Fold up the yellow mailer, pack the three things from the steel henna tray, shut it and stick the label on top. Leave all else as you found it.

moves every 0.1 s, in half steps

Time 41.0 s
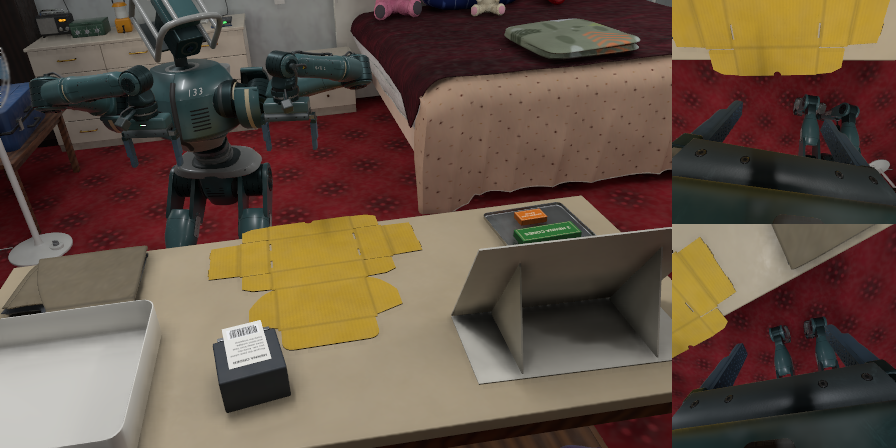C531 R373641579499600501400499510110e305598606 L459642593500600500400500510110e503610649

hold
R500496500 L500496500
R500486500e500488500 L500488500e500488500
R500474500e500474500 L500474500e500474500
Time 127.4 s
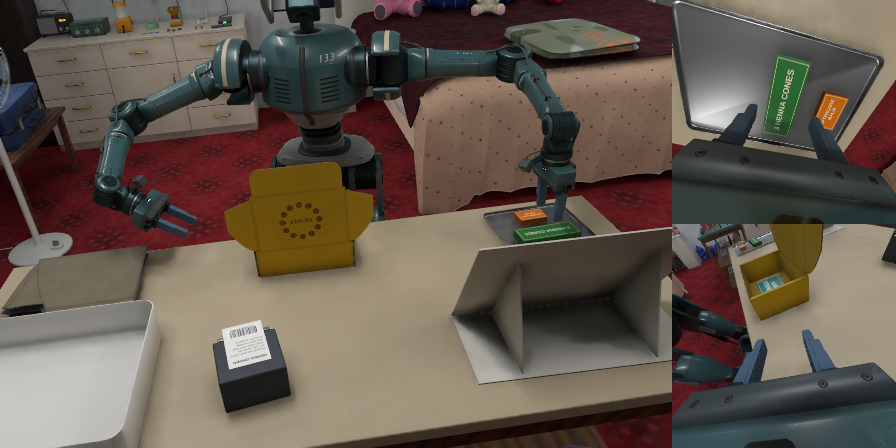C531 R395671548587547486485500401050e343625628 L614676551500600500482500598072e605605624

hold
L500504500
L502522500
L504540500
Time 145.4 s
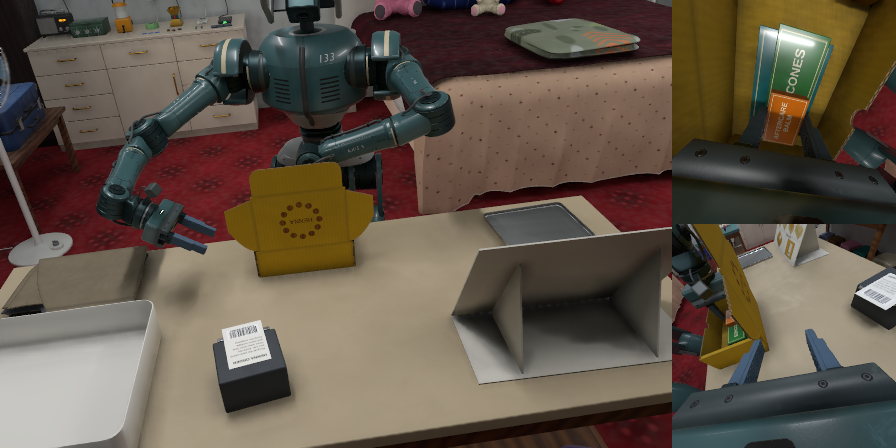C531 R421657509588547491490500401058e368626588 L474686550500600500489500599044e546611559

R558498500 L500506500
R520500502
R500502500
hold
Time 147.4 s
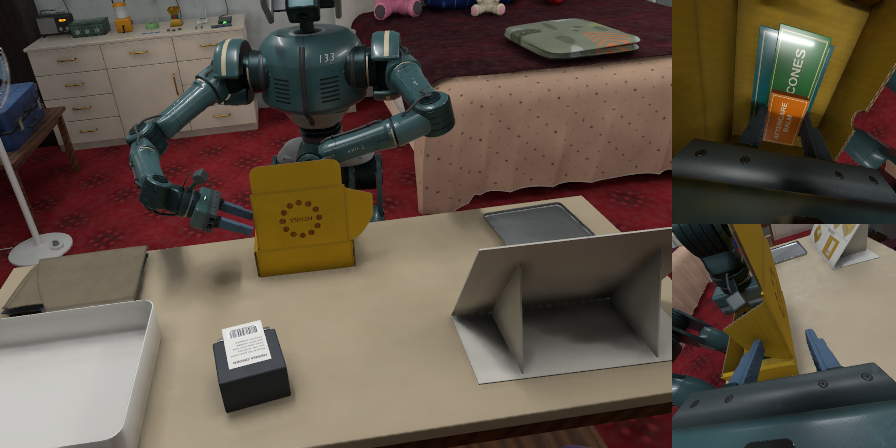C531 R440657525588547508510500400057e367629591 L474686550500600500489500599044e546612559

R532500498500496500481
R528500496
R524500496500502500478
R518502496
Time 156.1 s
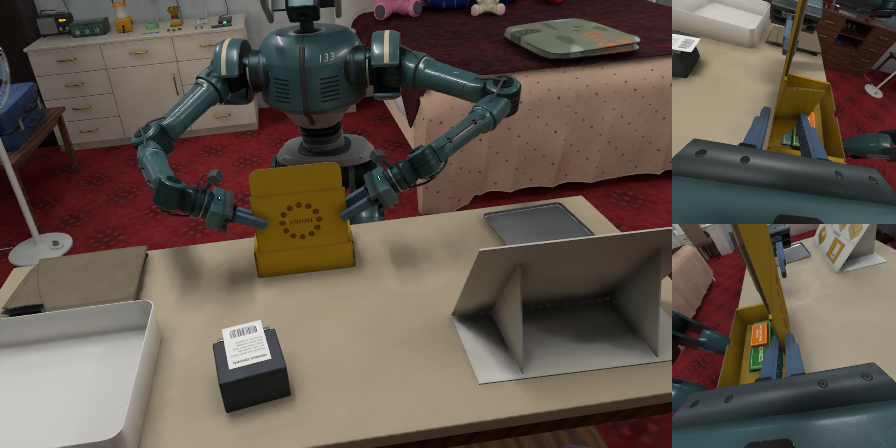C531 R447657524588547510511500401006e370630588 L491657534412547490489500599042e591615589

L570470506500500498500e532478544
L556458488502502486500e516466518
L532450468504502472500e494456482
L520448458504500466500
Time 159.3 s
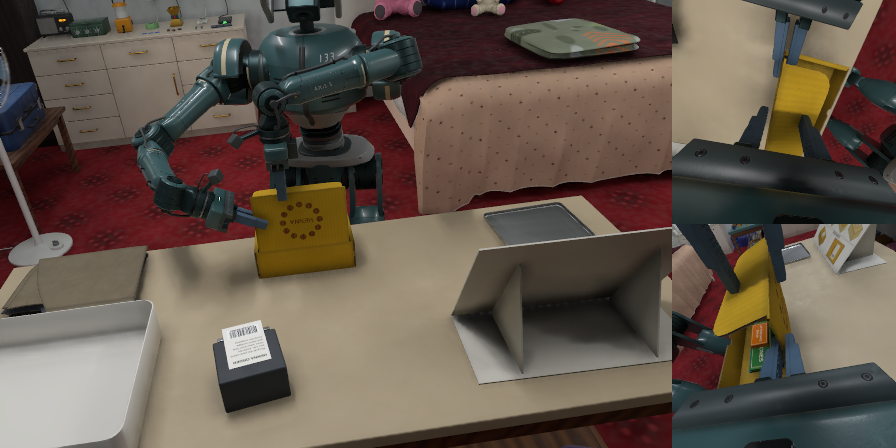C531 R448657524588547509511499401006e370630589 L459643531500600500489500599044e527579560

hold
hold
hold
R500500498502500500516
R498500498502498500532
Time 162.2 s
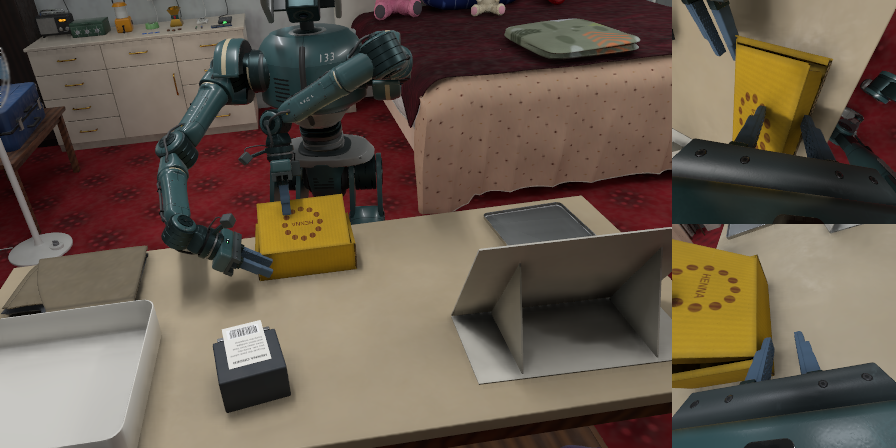C531 R448681514582557509512500401030e388633580 L456667553504594466489534593054e518577561

L500520498500500500500
L500526502506500500490
L500530504516500502500
L498522504522500504516
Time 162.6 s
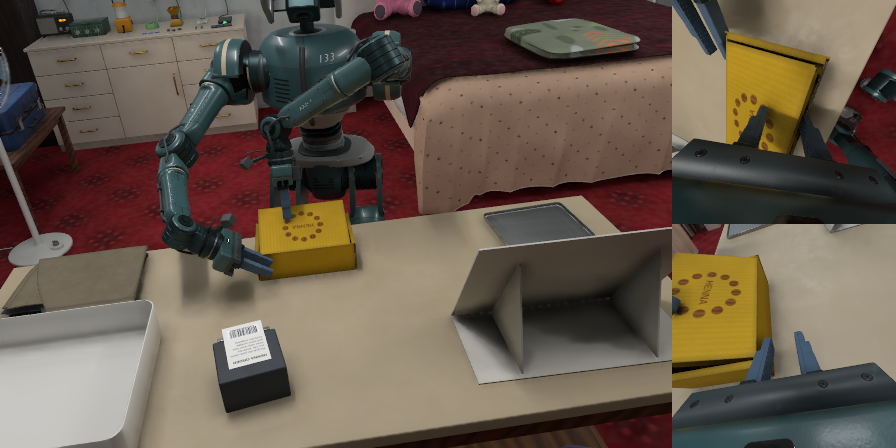C531 R448681514582557509512500401030e388633580 L456671554504595470489531595045e518580561

L498510508524500504500
L498510510526500504518
L498512510526500504500
L498514508524500504500
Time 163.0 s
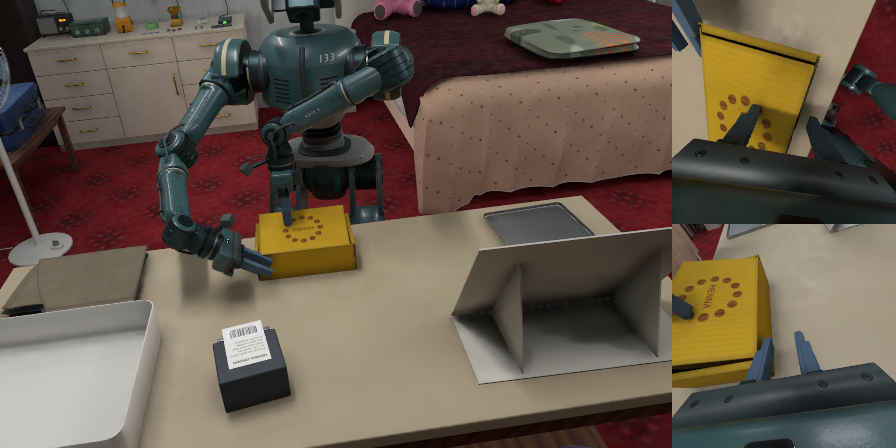C531 R448681514582557510512500401030e388633580 L456673556502599488488512599066e522585559

L500512506520500504500
R498498498 L500512504516500502500
R488488496 L500512502510500500500
R476476492 L500514500
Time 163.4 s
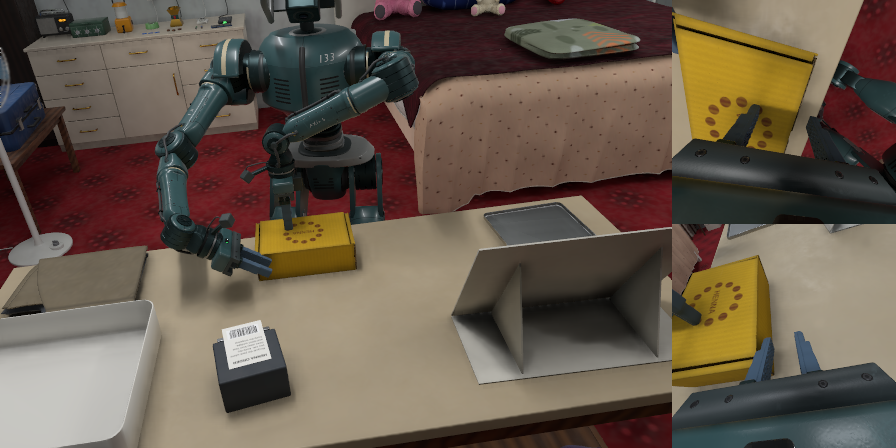C531 R447680513582557510512500401030e387633580 L456675557500600500488500599066e524590557

R468470490 L500510500
R468468492 L502502500
R472468494498500502500 L512468500e516474504
R474466494494502504500 L528430498500500500460e536450510
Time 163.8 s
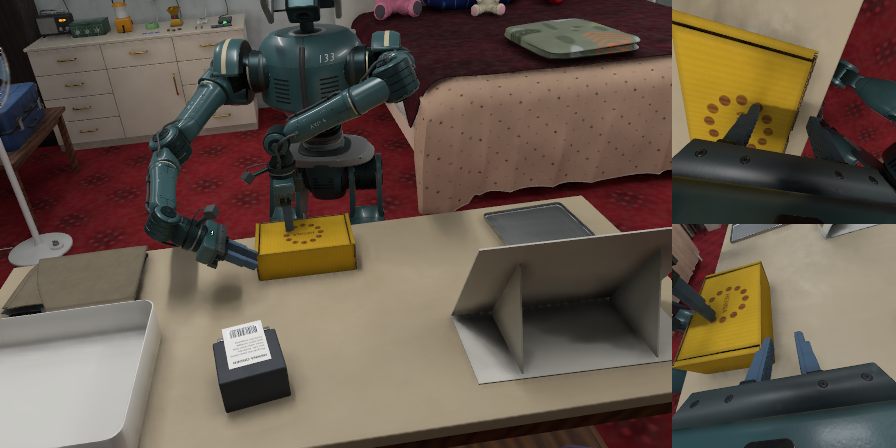C531 R440673512581558509512499401030e384629580 L457674557500600500488500599066e526588558

R472466494484504508500 L556426496500500500460
R472468496474508514500 L582450493500500500460
R474466496470510516500 L596470491500500500460
R474466496470510516500 L600478493500500500464
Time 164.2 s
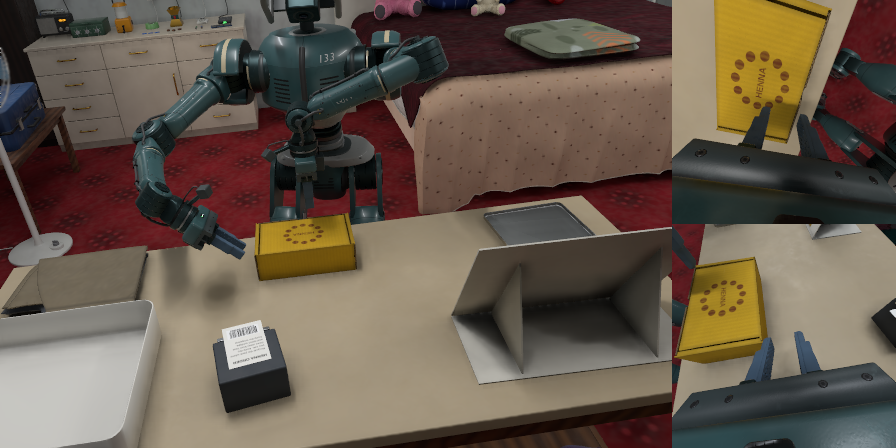C531 R434665511575565494507483402030e372625586 L473662556500600499488501599034e544581561

R474466490468510516500e450472528 L604482493e598488533
R478466484468510516500 L600484493e592490539
R484472474470510514500 L562490496
R492482462470510514500 L522498498
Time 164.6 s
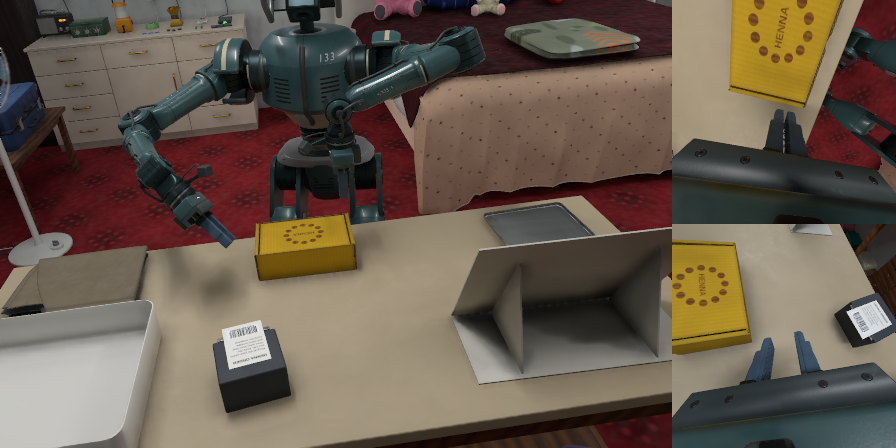C531 R429658507566570472503461408030e363620591 L492658554499600499488501599004e563579568

R500496452470510516500
R508504450470510516500
R510508450470510516500
R510510452468510516500
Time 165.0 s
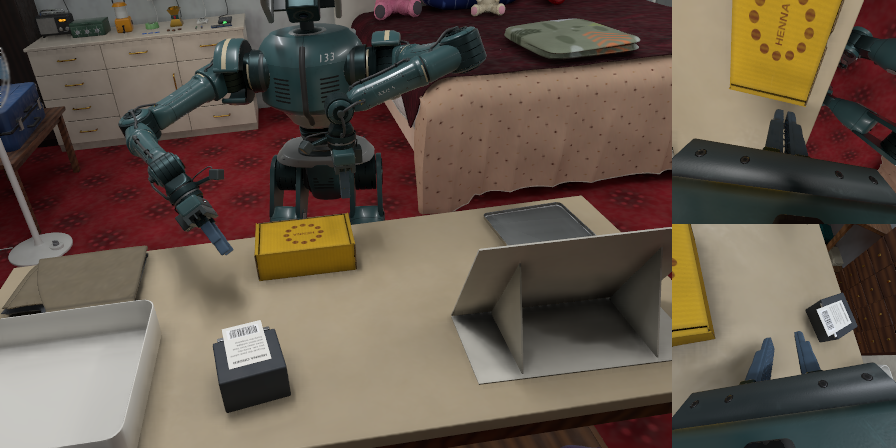C531 R430658496554569452503442419030e365619589 L493658554500600499488501599004e563579568

R512510452468510516500e514496488
R512510452468510516500
R510510452468512516500
R508512454470512516500
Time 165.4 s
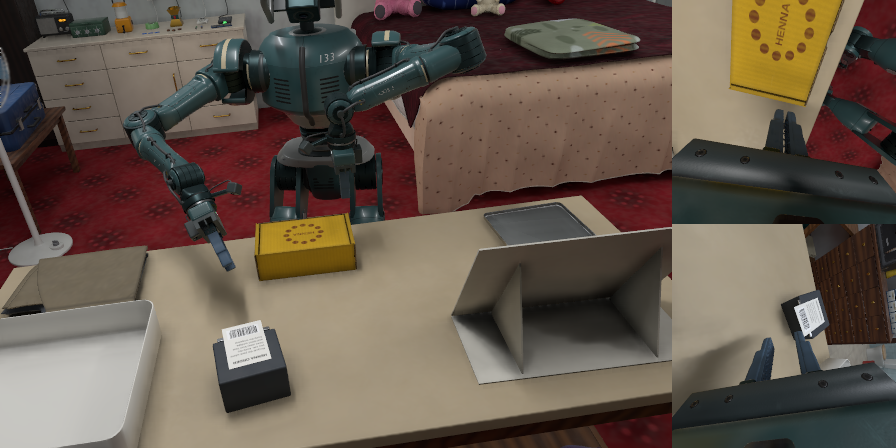C531 R432660486541561432506424435030e369620586 L493658554500600499488501599004e563579568

R508514456470510516500
R508514456468510516500
R508516458472510514500
R508520460478508510500
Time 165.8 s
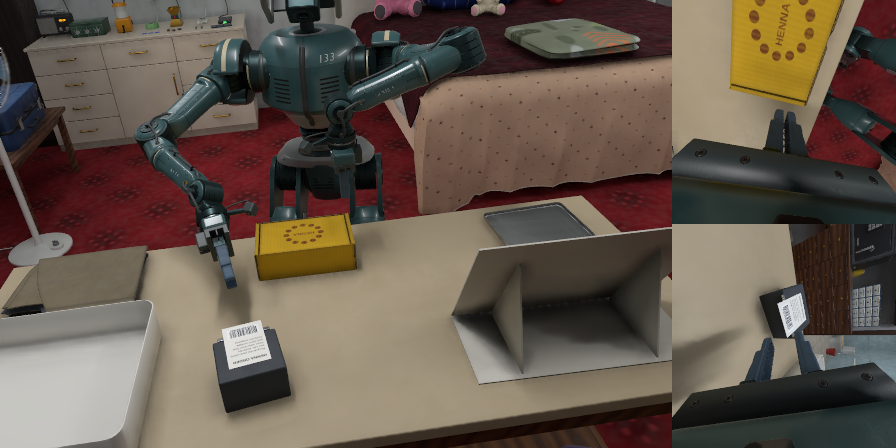C531 R435663476529549418512413452030e376626583 L493658554500600499488501599004e562579568

R508524464488506506500
R508526466
R508520476
R504512488
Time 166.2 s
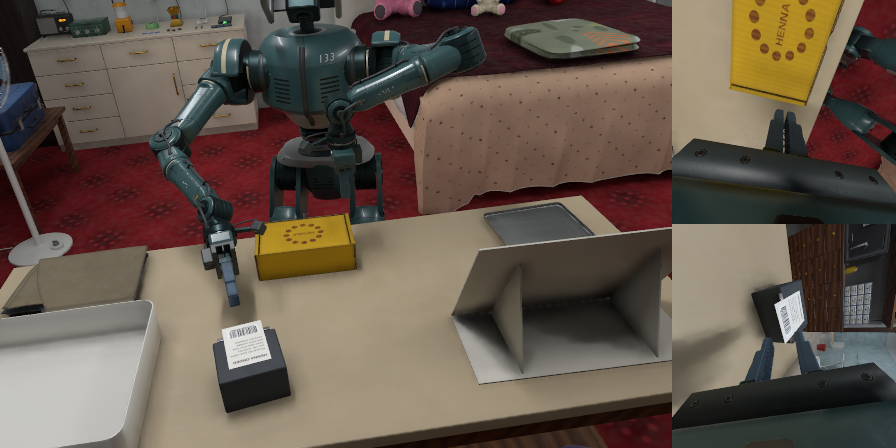C531 R437668469526545415513411457030e385630580 L493658554500600499488501599004e562579568

R500506496
hold
hold
hold
hold
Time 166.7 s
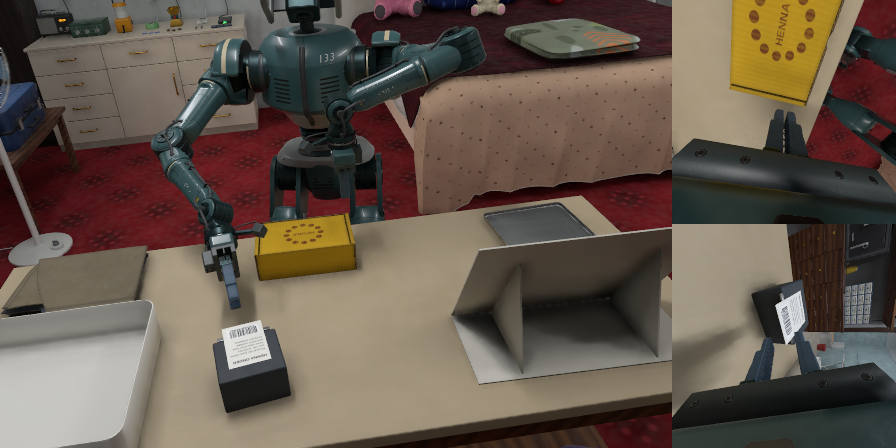C531 R437669469526545415513411457030e386630580 L493658554500600499488501599004e562579568

R508510478500498500500
R516520458
R518518458500498500500
R512514470
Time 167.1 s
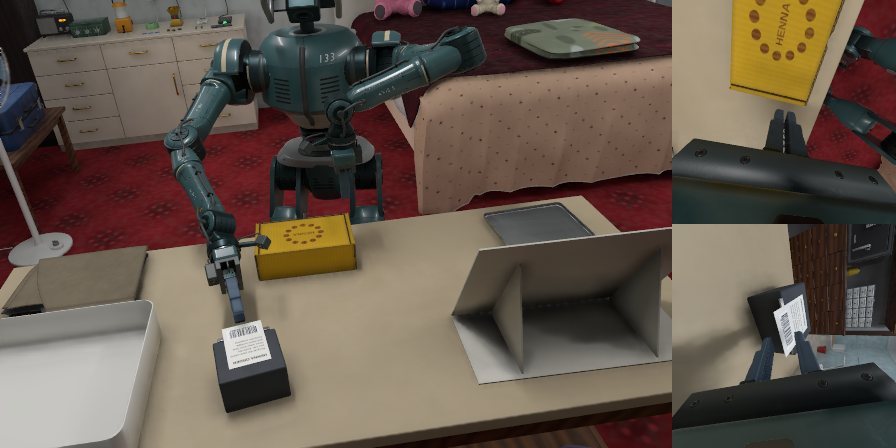C531 R440672461527545415513411457030e395628575 L493658554500600499488500599004e563579568

R508514478
R508512478500498500500
R506504484
R500496492
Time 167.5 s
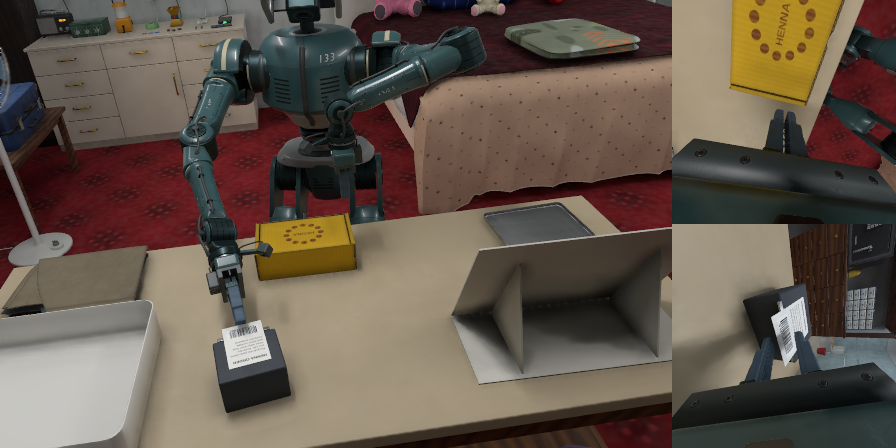C531 R441674458528545415514411457030e405626573 L493658554500600499488501599004e562579568

hold
R500502500500502500470
hold
hold
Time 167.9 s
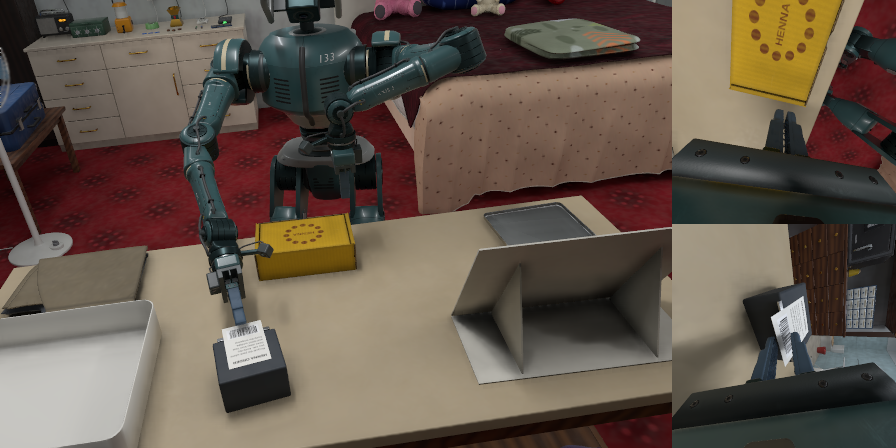C531 R441674457527545415514411457016e405626573 L493658554500600499488501599004e562579568

hold
hold
hold
hold
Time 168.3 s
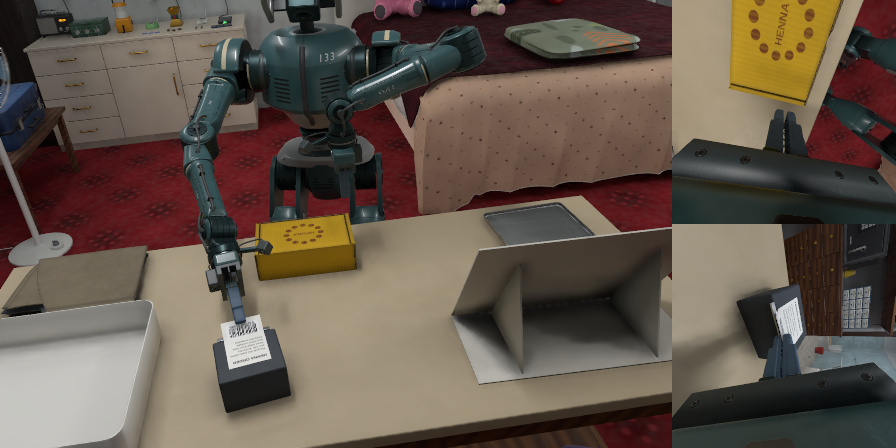C531 R441672457527543414513410459000e405625573 L493658554500600499488501599004e563579568

R498512504
R498504504
R498492506500500502500
R498478508494500498500
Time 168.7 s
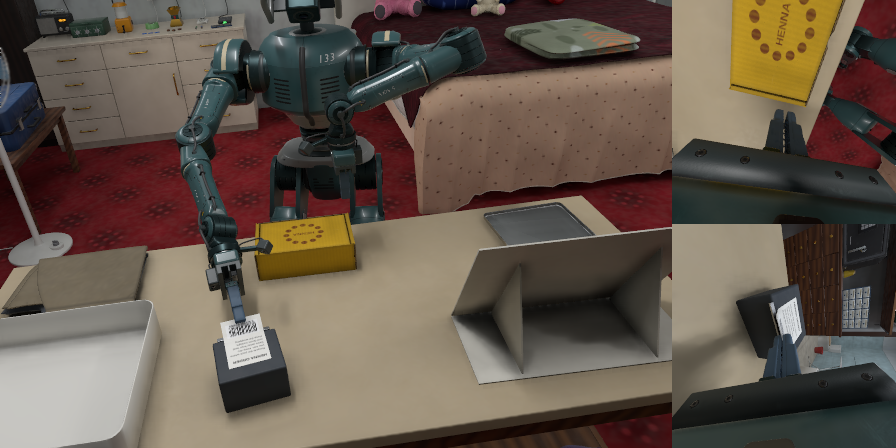C531 R441671457527543414513410459000e403625573 L493658554500600500488500599004e563579568

R496458512488500496500
R496444512482500494500
R494440516480500494500
R492440520480500494500
